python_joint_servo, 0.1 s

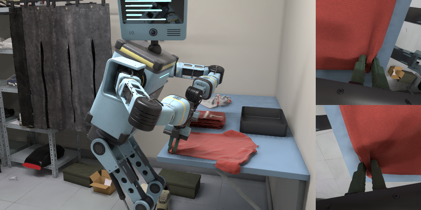R joints 100 60 -96 140 82 -86 -10, 265 -230 838, -24 0 -97, 97 1 -24, 13. L joints 111 19 -105 126 89 -75 17, 263 35 842, -24 -1 -97, -97 -1 24, 14. Torso joints 412. Base. Camera 567 -1427 1361, -29 93 -25, 96 29 0
right.servo_j([1.739, 1.052, -1.684, 2.451, 1.434, -1.495, -0.180])
right.gripper.move(0.013)
left.servo_j([1.933, 0.325, -1.832, 2.199, 1.556, -1.307, 0.294])
left.gripper.move(0.014)
torso.move(0.412)
base.move(0.000, 0.000, 0.000)

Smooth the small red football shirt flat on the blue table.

right.servo_j([1.738, 1.053, -1.684, 2.445, 1.433, -1.494, -0.186])
right.gripper.move(0.026)
left.servo_j([1.933, 0.325, -1.832, 2.198, 1.556, -1.307, 0.292])
left.gripper.move(0.024)
